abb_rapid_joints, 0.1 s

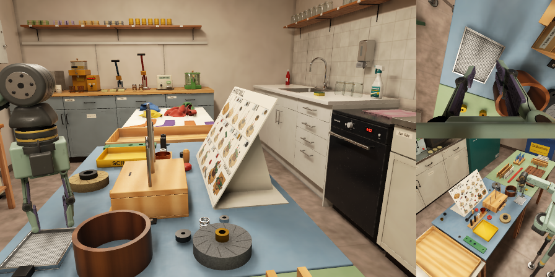R joints 106 105 -80 103 -73 96 -106, 522 -379 67, 1 0 -100, 96 27 1, 42. Torso joints 595. Base. Camera 683 -918 337, 25 94 -25, 97 -26 -1
MoveAbsJ [106.0,104.9,-79.5,103.3,-73.1,95.9,-106.1], vmax, fine, tool0;
g_MoveTo 42.1;
Set_torso [594.9];
Set_base [0.0,0.0,0.0];

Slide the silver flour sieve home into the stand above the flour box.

MoveAbsJ [107.5,105.1,-82.0,98.3,-73.8,95.6,-98.0], vmax, fine, tool0;
